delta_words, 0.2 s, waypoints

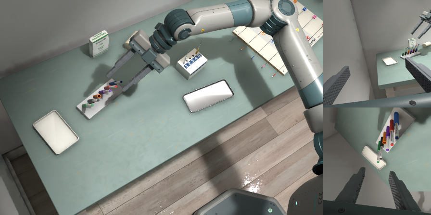R 8 949 535, -63 68 -37, 77 49 -41, 55. L 19 906 -51, -52 9 85, 85 4 52, 128. Camera 1133, 14 89 43, 99 -15 0

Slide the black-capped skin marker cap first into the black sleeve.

R right 7 up 16 tipaway 0 open 31 L right 0
